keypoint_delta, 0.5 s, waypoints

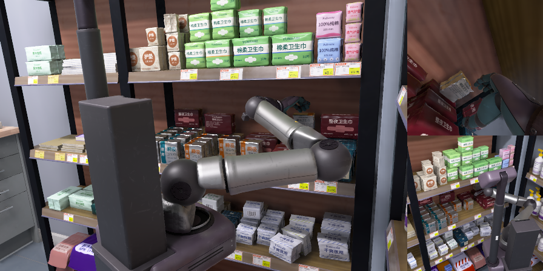R 336 265 1195, 68 69 25, 37 -63 68, 79, tips 15 0 124, 21 94 125, 4 94 125, -13 94 121, -28 95 107. Base. Camera 1330, -2 25 97, 100 7 0

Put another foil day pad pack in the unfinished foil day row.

R561486559461515520452534527t500500500i500500500m500500500r500500500l500500500 B500500500
